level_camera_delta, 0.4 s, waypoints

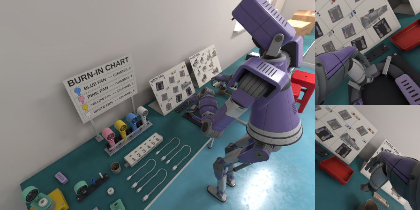R 454 789 1153, -22 92 32, -70 -38 61, 45, tips 15 16 124, 24 77 126, 6 77 126, -10 40 66. L 246 859 964, 1 100 0, 70 0 -72, 25, tips 15 -26 124, 23 -66 125, 6 -65 125, -10 -43 56. Base. Camera 899, -3 65 76, 100 5 0

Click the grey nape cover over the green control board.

R500500500500500500501t500500500i500500500m500500500r500500500 L500506500500500500485t503464485i499518494m499517492r500500500 B500500500
